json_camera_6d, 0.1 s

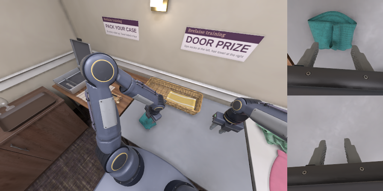R 416 195 548, 0 68 74, 87 36 -33, 36. L 47 157 681, -12 54 83, 58 72 -39, 66. Base. Camera 1519, 0 -67 -74
{"right": {"position": [0.416, 0.195, 0.548], "rotation": [0.491, -0.643, 0.588, 0.871, 0.361, -0.333], "gripper": 0.036}, "left": {"position": [0.047, 0.157, 0.681], "rotation": [0.809, -0.435, 0.396, 0.577, 0.719, -0.388], "gripper": 0.066}, "base": [0.000, 0.000, 0.000]}

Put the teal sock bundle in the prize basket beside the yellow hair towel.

{"right": {"position": [0.416, 0.195, 0.548], "rotation": [0.491, -0.643, 0.588, 0.871, 0.361, -0.333], "gripper": 0.036}, "left": {"position": [0.048, 0.168, 0.686], "rotation": [0.809, -0.435, 0.396, 0.577, 0.719, -0.388], "gripper": 0.066}, "base": [0.000, 0.000, 0.000]}
